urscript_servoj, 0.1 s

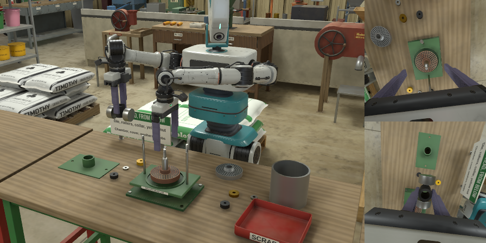R joints 107 38 -87 79 101 -105 -49, 520 -230 307, 0 0 -100, -100 -5 0, 40. L joints 102 4 -96 55 104 -93 -36, 556 18 229, -1 0 -100, 100 5 -1, 128. Torso joints 382. Base. Camera 1768 794 879, -80 -47 -37, -50 87 -1
servoj([1.8618, 0.6546, -1.5110, 1.3852, 1.7573, -1.8393, -0.8627]) # right
rq_move(176) # right
servoj([1.7861, 0.0644, -1.6825, 0.9631, 1.8132, -1.6159, -0.6291]) # left
rq_move(0) # left
set_torso([0.382])
set_base([0.000, 0.000, 0.0000])

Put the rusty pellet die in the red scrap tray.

servoj([1.8574, 0.7180, -1.5098, 1.4153, 1.7477, -1.8466, -0.8971]) # right
rq_move(196) # right
servoj([1.7154, 0.0586, -1.7170, 0.9799, 1.7712, -1.5313, -0.6041]) # left
set_base([0.000, 0.000, -0.0002])
